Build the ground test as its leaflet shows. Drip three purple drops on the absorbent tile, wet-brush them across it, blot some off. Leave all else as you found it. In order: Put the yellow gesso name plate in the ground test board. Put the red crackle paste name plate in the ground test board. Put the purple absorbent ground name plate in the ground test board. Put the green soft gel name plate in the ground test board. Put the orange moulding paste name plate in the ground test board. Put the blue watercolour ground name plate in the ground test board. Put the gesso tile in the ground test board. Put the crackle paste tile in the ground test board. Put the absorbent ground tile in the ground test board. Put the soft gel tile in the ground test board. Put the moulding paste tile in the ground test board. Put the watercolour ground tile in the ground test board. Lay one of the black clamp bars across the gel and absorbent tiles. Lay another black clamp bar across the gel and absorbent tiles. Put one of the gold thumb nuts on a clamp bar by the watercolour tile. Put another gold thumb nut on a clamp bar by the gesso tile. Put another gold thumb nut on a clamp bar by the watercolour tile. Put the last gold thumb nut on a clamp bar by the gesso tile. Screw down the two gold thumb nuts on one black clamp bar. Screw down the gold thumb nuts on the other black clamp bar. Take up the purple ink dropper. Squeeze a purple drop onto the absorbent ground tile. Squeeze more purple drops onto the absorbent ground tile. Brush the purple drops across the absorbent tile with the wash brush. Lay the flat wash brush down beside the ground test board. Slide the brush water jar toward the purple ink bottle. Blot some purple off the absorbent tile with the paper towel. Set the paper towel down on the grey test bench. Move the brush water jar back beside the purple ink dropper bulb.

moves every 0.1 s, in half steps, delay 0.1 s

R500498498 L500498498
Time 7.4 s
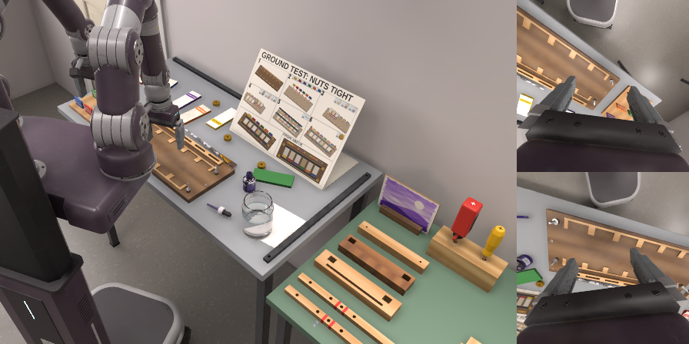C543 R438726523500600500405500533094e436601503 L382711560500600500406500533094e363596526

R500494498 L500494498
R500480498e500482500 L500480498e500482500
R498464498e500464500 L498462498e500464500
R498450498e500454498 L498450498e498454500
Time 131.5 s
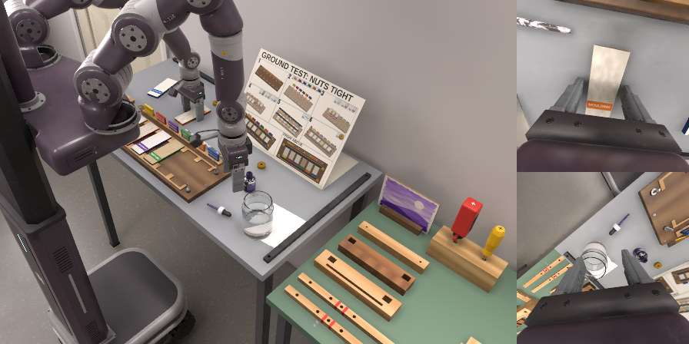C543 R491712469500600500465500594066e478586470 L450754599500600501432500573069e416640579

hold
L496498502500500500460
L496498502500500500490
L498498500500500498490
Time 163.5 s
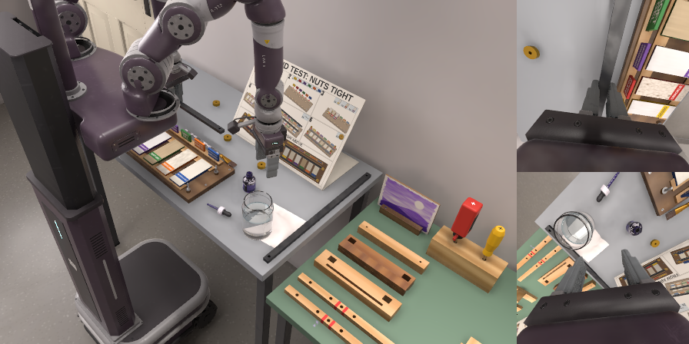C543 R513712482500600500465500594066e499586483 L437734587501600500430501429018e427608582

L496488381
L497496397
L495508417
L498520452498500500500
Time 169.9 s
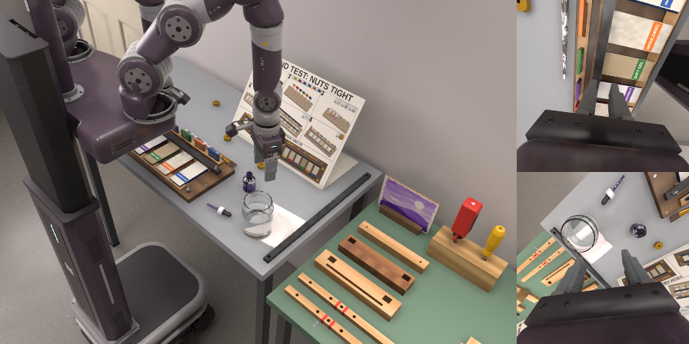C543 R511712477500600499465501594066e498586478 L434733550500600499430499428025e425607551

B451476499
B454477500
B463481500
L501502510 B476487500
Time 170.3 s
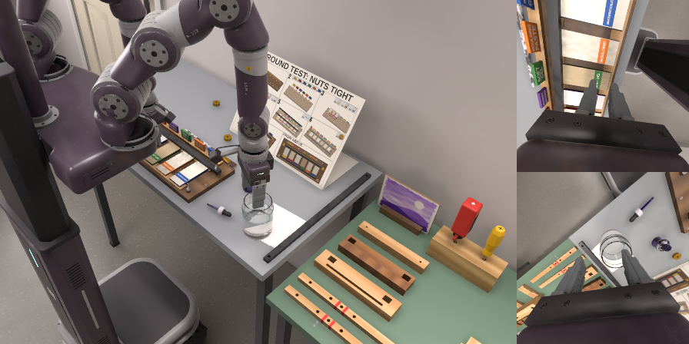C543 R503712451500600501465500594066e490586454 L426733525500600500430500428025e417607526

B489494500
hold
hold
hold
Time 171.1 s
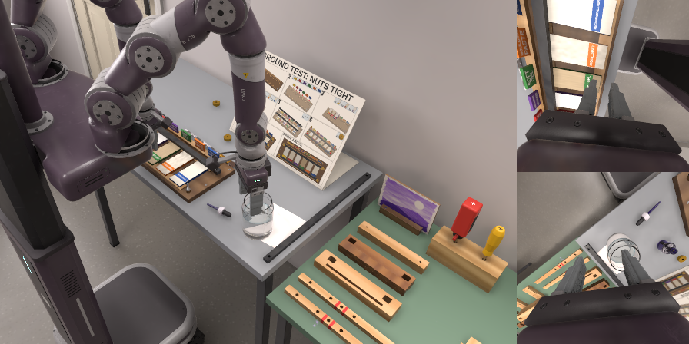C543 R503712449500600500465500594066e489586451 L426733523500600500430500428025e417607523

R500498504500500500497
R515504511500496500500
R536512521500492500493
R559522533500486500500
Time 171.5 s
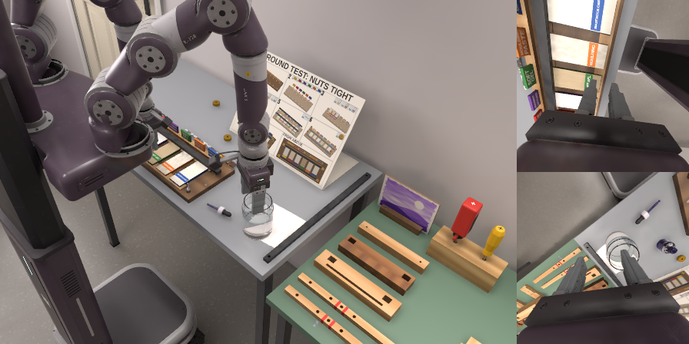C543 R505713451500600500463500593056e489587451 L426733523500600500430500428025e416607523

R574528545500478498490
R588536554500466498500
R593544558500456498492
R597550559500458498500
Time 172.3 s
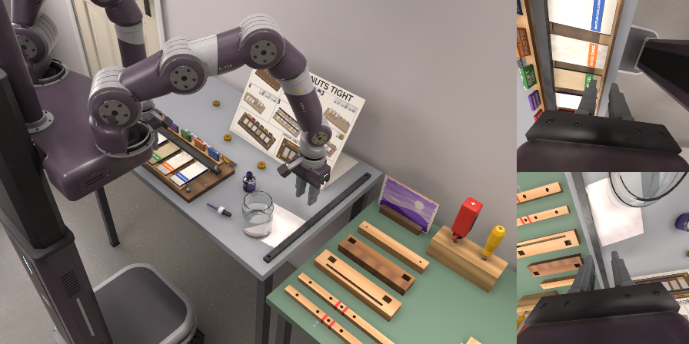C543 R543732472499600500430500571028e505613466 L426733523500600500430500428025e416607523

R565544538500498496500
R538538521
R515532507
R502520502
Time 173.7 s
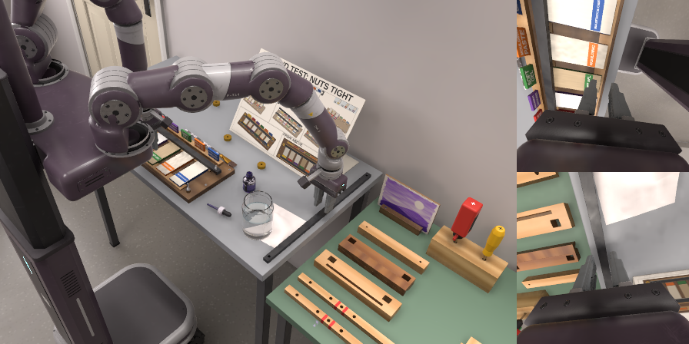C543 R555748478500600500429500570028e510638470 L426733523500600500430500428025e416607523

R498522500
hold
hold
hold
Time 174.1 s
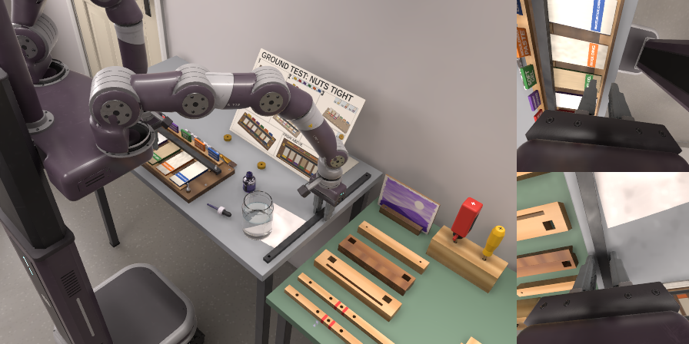C543 R555754478500600500429500570028e510644470 L426733523500600500430500428025e416607523

hold
R498498500500500500472
hold
hold
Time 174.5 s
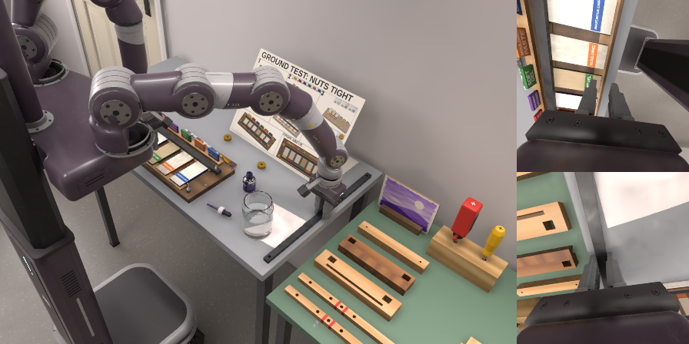C543 R555754478500600500429500570017e510644470 L426733523500600500430500428025e416607523

hold
R496488500
R496470500
R498456500
R498452500
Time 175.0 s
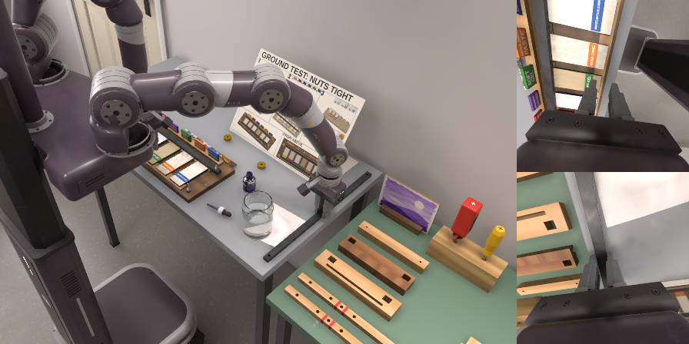C543 R555752478500600500429500570018e510642470 L426733523500600500430500428025e416607523

R498462500
hold
hold
hold
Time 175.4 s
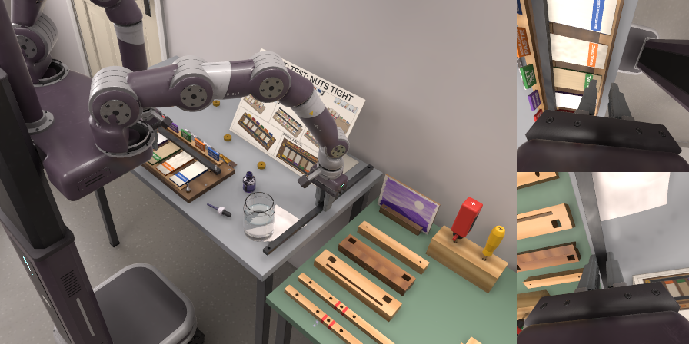C543 R555746478500600500429500570018e510635470 L426733523500600500430500428025e416607523

R498494500
hold
hold
hold
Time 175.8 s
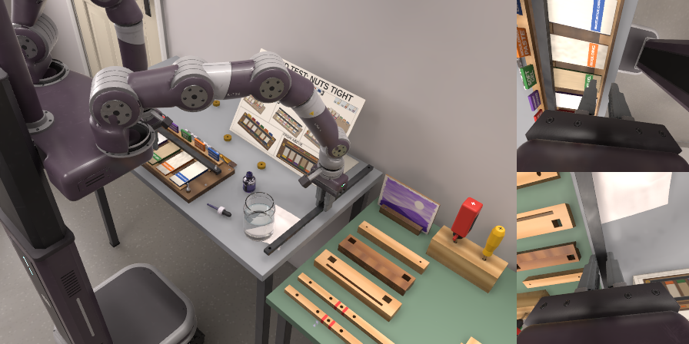C543 R555746478500600500429500570018e510635470 L426733523500600500430500428025e416607523

R496472500 L481494516500506500500
R496444500 L463488537500514500500
R492414501500502498500 L443480559500522500500
R482398504500504500500 L427476574500530500500
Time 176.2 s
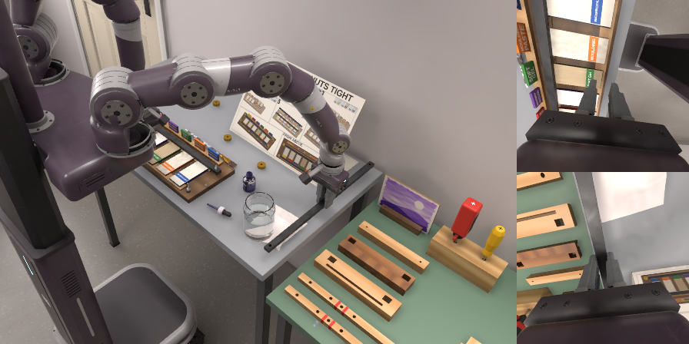C543 R555741478500600500429500570018e509630470 L423732527500600500427500432025e413606526

R467386507500508500500 L417474583500534500500
R449386512500514502500 L414474589500534500500
R420404517500522502500 L412474589502536500500
R398432521500528502500e471444508 L414476585500536500500e480470613
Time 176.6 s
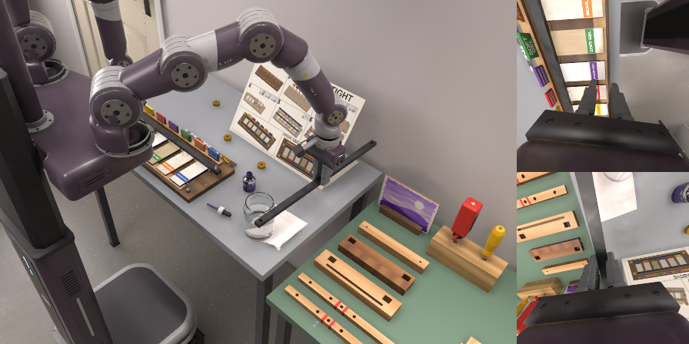C543 R549718480501600500433501575018e503609471 L407726545500600500413500450025e396600540

R382470524500534502500e469460507 L414474587500536502500e464472613
R373498527500536502500e471470512 L421472596502538500500e436472593
R367512529500536502500 L416476587502544500500
R369520533498536502500 L412478585502544500500
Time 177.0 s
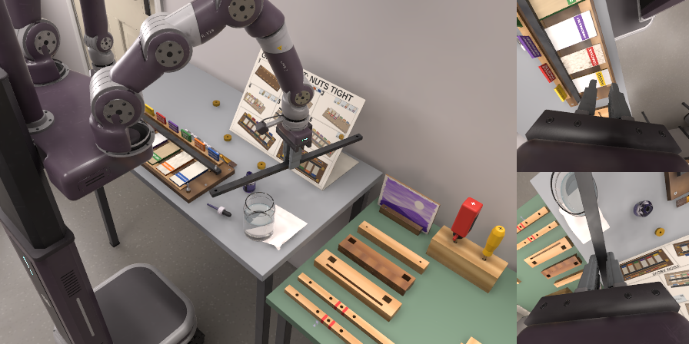C543 R527711485501600501453500589018e492593474 L389720565500600499403500475025e386594560

R371524535498538502500 L411478581500548500500
R374526539500538504500 L409476578500548500500e422488521
R378524546502538504500 L411474577500546500500
R378522546500538502500 L418476563502542500500
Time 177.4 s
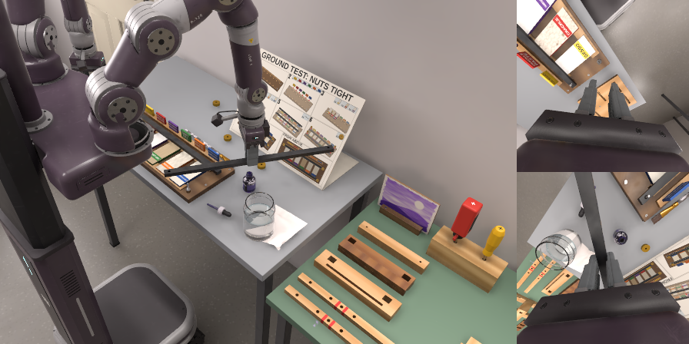C543 R500717493501600500481501598018e484592485 L371716582500600499400500508025e369590570

R380522546500540502500 L434482544502532502500
R385520550498540502500 L455490530502522502500
R387516556502538502500 L477494516502512502500
R387516558502538502500
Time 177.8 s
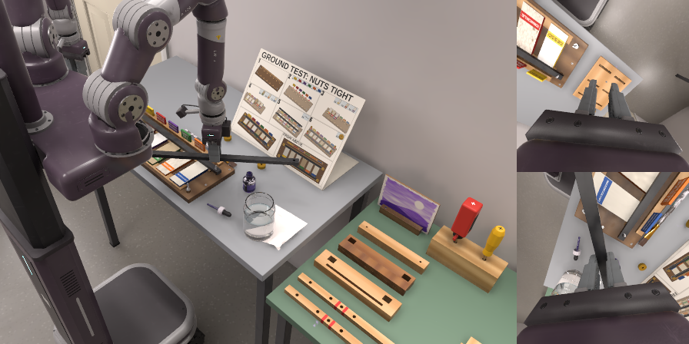C543 R474723504501600499512501599018e471595501 L357712593501600500405501532025e359589570

R385516556502540502500
R387514558502538502500
R386514562504536502500 L500498498500500500500
R386514564502536502500
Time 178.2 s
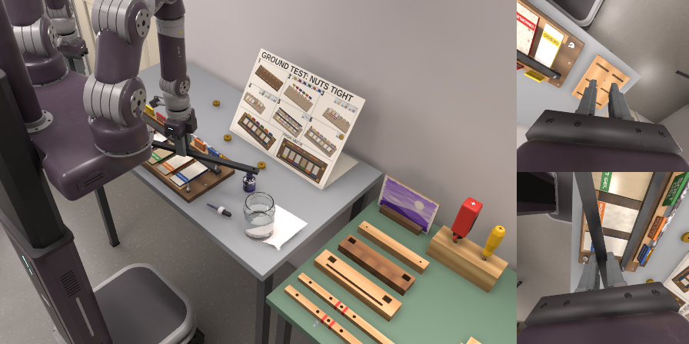C543 R450727516502600499541500591018e447600511 L356712594500600500406500533025e359589570

R386512566502534502500
R390512565502530504500
R404516560502524504500 L500498496
R423522550502518504500
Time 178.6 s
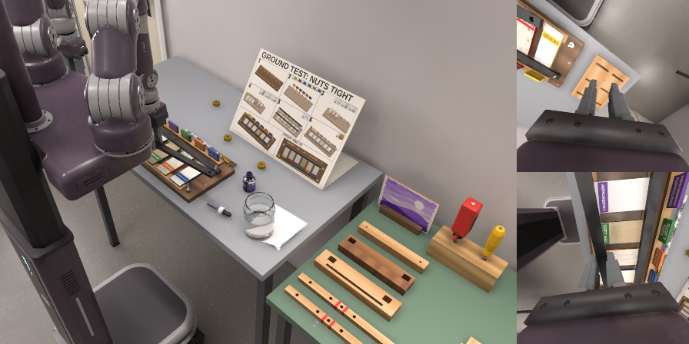C543 R427731529501600500563499577018e426604522 L356712594500600500406500533025e359589570

R455530528502510502500
R483530513502504502500
R496518504
R500504498
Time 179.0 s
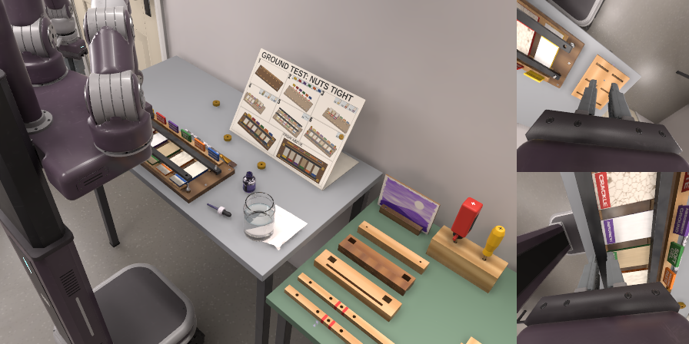C543 R416737536500600500570500571018e418611527 L356712594500600500406500533025e359589570

hold
hold
hold
hold
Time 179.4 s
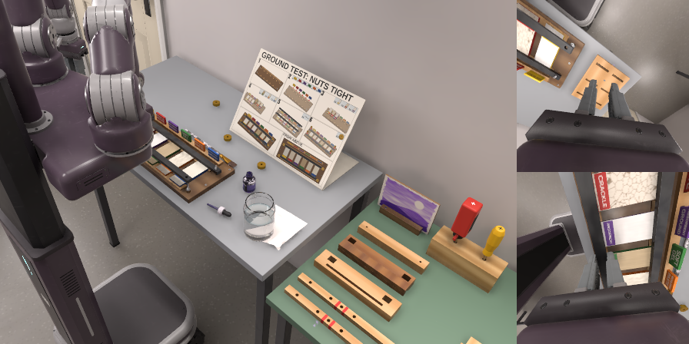C543 R416738537500600500570500571018e418612527 L356712594500600500406500533025e359589570

hold
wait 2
R502498496 L502498496
L503498494
hold
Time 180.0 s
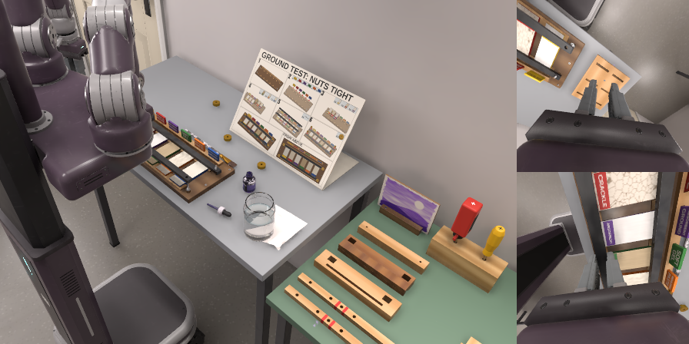C543 R416738537500600500570500571018e418612527 L356712594500600500406500533025e359589570

R501498494
hold
R500498496
R500502496
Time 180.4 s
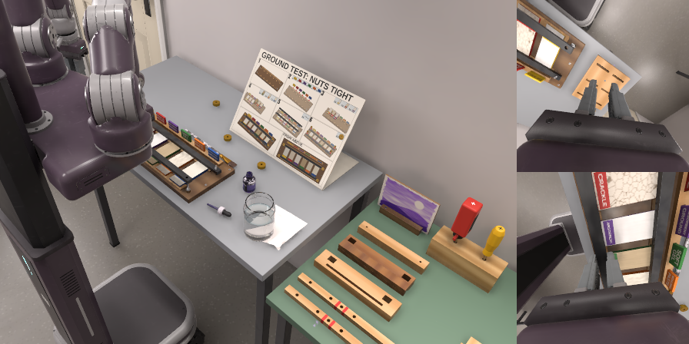C543 R416738536500600500570500571018e418612527 L356712593500600500406500533025e359589570

R501506494
R501508494
R501508494
R500508496
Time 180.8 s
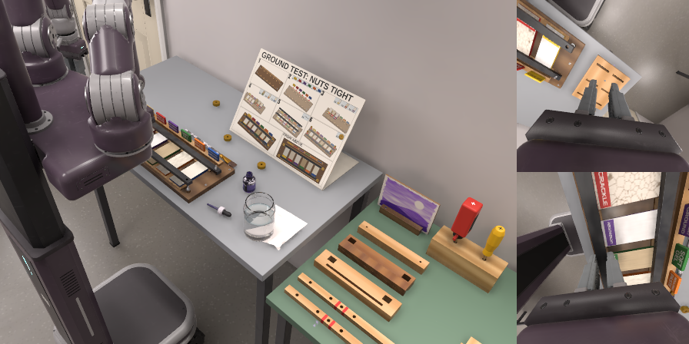C543 R416740536500600500570500571018e418613526 L356712593500600500406500533025e359589570

R500508498
R500510498
R500510498
R500508496
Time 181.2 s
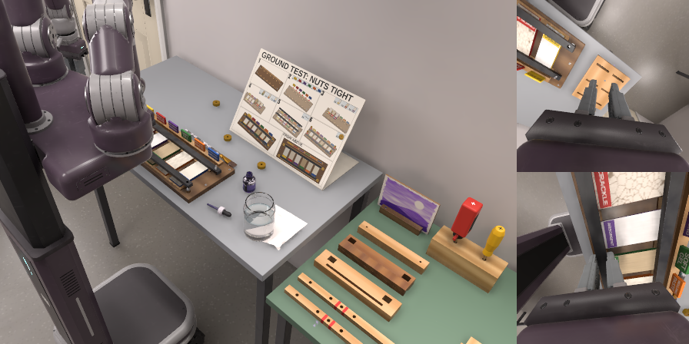C543 R416743536500600500570500571018e418616526 L356712593500600500406500533025e359589570

R500508496
R500508496
R500508498
R500508498
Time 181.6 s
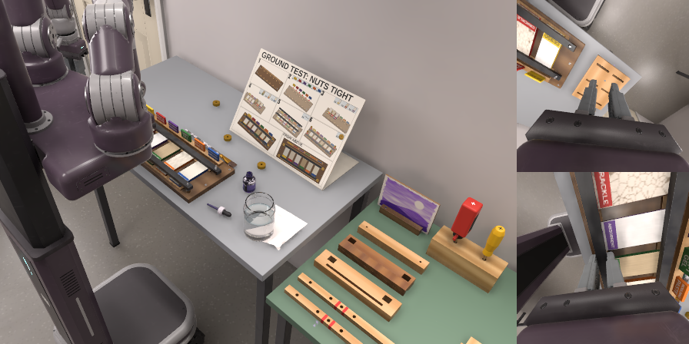C543 R416745536500600500570500571018e418618526 L356712593500600500406500533025e359589570

R500510498
R500510496
R500506496
R500498496
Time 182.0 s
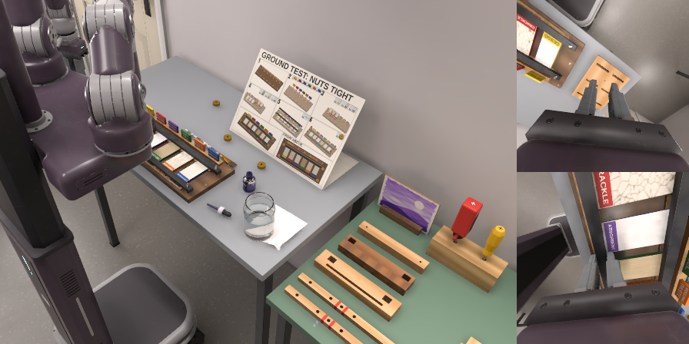C543 R416747536500600500570500571018e418621526 L356712593500600500406500533025e359589570

hold
R500498498
hold
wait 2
R500498498500500500510
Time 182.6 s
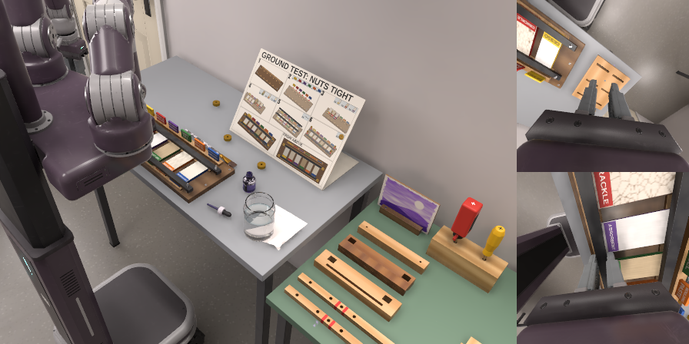C543 R416747536500600500570500571018e418621526 L356712593500600500406500533025e359589570

R500498498500500500507
R500496496
R500480496
R505460494500498500500
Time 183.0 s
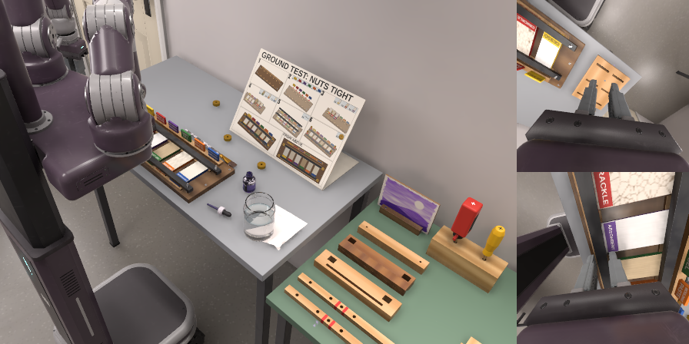C543 R416747536500600500570500571025e418619526 L356712593500600500406500533025e359589570

R531454493500488500500
R563460491500478502504
R593476488500466502500
R614492486500456500503
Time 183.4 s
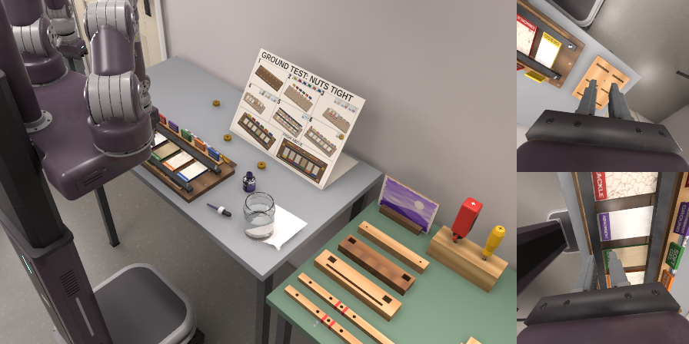C543 R422739536499600500564500577029e424612525 L356712593500600500406500533025e359589570

R622502484500448500500
R624502485502444498500
R623500489502440498500
R623498491502436498505
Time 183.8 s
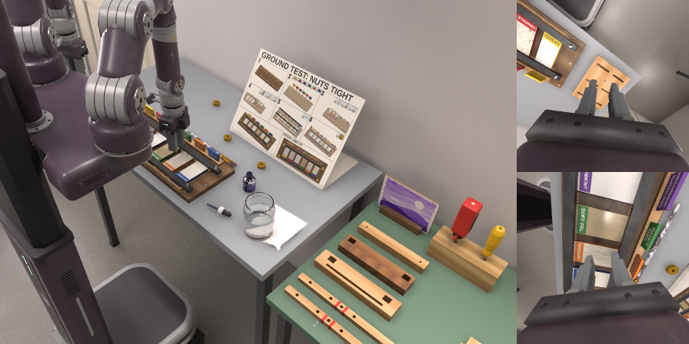C543 R448738534498600501532500595032e446611521 L356712593500600500406500533025e359589570

R623498489500434498500
R623500489500432496500
R623502489500432496500
R623502489502434498505
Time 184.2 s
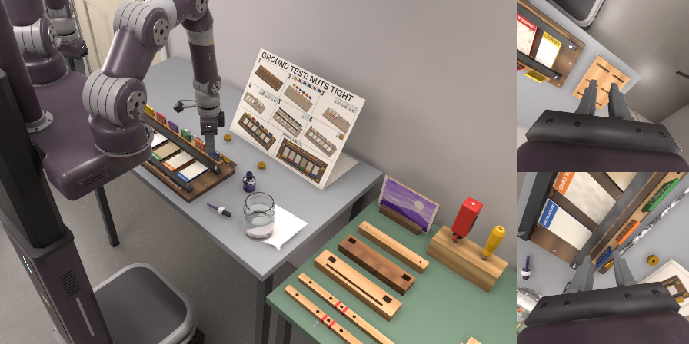C543 R474737533498600501485499599037e465612516 L356712593500600500406500533025e359589570

R624504487502438498500
R622506486500444496500
R606512487498452496500
R585518489498462496500
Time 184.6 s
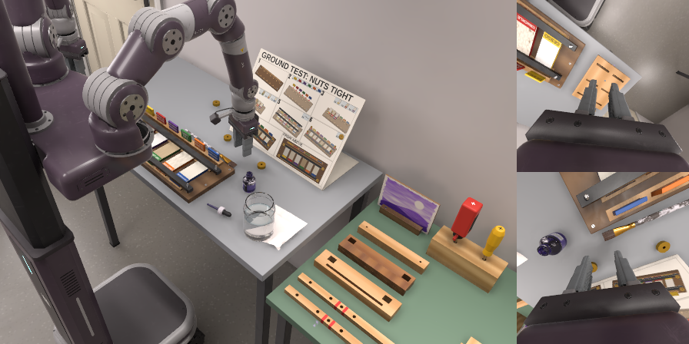C543 R499738530499600501443498582042e480617509 L356712593500600500406500533025e359589570

R551524492498476496500
R520528496500490496503
R504518496500498498500
R500506496
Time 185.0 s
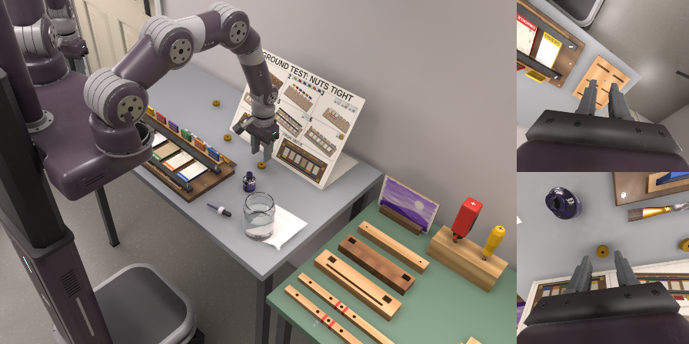C543 R511743529500600500429500570042e486624506 L357712593500600500406500533025e359589570

hold
hold
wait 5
R500498500
hold
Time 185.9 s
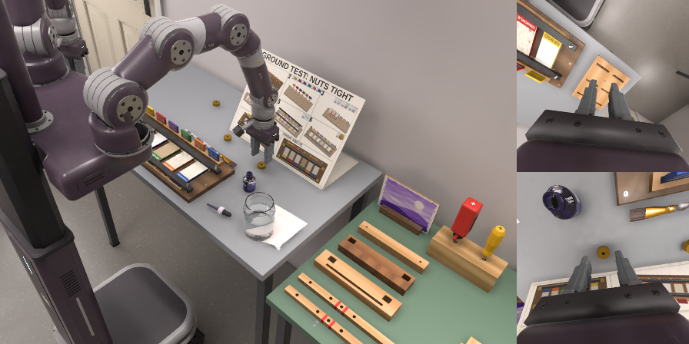C543 R511744529500600500429500570045e486625506 L356712593500600500406500533025e359589570

hold
hold
R498508498500510500500
R500520500500520500500
R500532500500522500500
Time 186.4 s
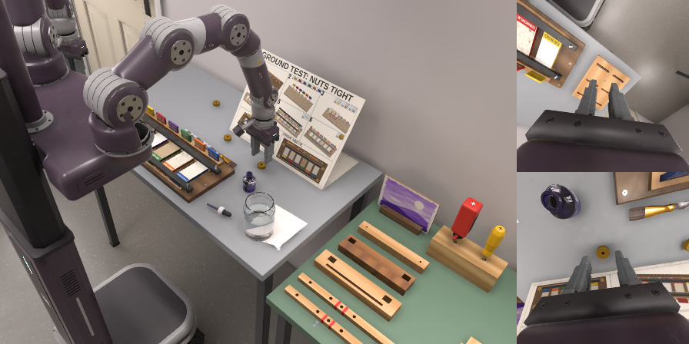C543 R511745529500600500431500572045e487626507 L356712593500600500406500533025e359589570

R500538500500520500500
R498536498
R500526498502504498500
R500512498
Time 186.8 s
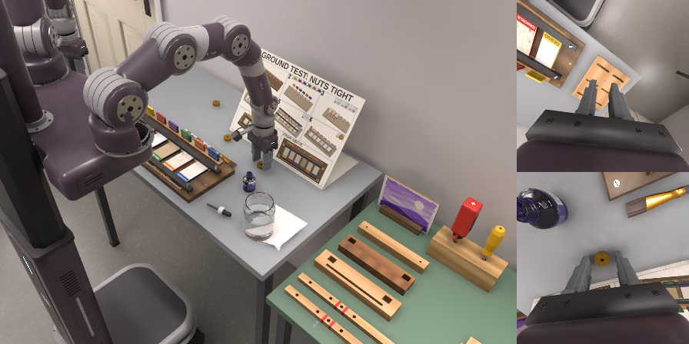C543 R511753529500600500441500581045e487634508 L356712593500600500406500533025e359589570

R498502498500500500460
R498498498500500500460
R500498498500500500467
hold
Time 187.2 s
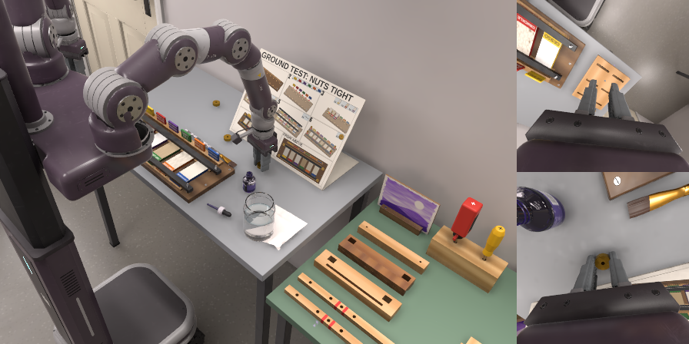C543 R511754529500600500441500581025e487635508 L356712593500600500406500533025e359589570

R500494498
R500478498
R496458498
R477442490
